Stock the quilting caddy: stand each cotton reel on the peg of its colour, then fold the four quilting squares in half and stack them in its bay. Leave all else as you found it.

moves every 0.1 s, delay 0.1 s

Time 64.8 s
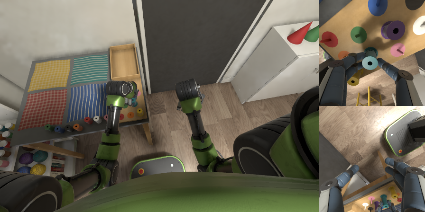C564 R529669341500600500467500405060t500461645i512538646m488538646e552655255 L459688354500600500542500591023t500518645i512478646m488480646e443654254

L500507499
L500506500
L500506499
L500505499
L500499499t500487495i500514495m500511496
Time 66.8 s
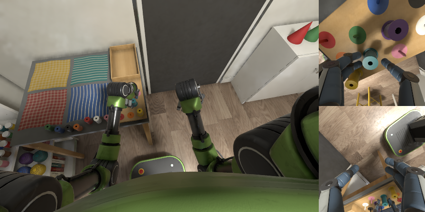C564 R529669341500600500467500405060t500461645i512538646m488538646e552655255 L459690354500600500542500591048t500532646i512467646m488469646e443654254

Lm500498500
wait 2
L500492499
L500483499i500499500
L499470499
L496461498
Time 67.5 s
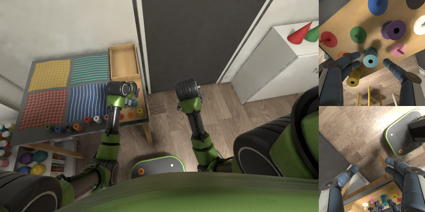C564 R529669341500600500467500405060t500461645i512538646m488538646e552655255 L459688354500600500542500591052t500535646i512466647m488466647e443654254

L482461494500499500500
L466468488500498500500
L451481482500497500500
L442491479500497500500
L438496478500497500500
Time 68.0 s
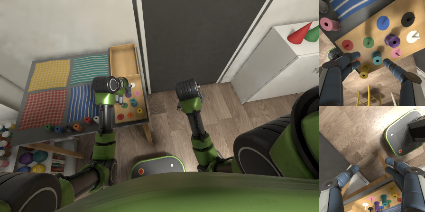C564 R529669341500600500467500405060t500461645i512538646m488538646e552655254 L448675350500600500540500592053t500535646i512465647m488466647e442654255

L437499477500496501500
L437499477500496501500
L437500477499496501500
L437500478499496501500
L437500478
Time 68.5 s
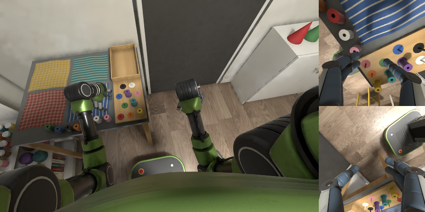C564 R529669341500600500467500405060t500461645i512538646m488538646e552655255 L423675341500600500536500593053t500535646i512465647m488466647e439654249

L437500478500497500500
L436500477500496500500
L436500477500496500500
L437500477500496501500
L437500478500496501500
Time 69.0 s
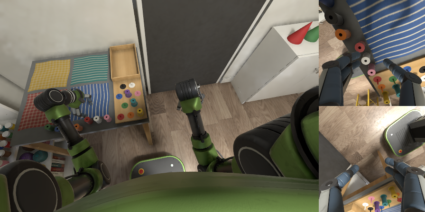C564 R529669341500600500467500405060t500461645i512538646m488538646e552655255 L397675332501600500531500595053t500535646i512465647m488466647e435654249

L437499478500496501500
L437499478500496501500
L437499477500496501500
L437500477
L437500477499496501500
